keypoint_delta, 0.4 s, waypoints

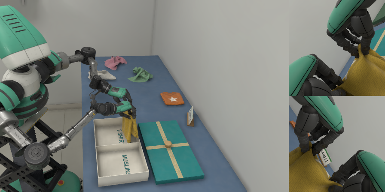R -21 805 1105, 49 85 19, 61 -49 63, 1, tips 16 38 125, 22 54 127, 4 54 125, -13 48 121, -28 49 109. L -42 807 1196, 51 86 4, -81 47 34, 2, tips 16 -37 124, 22 -54 127, 3 -54 126, -12 -43 119, -27 -49 109. Base. Camera 990, 4 52 85, 100 -7 0

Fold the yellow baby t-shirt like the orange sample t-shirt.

R510514501506496505500500499t505542476i497472486m501488494r500500500 L509514502508494501500498504t505459476i497528486m502512494r500501499l500499500 B500500500
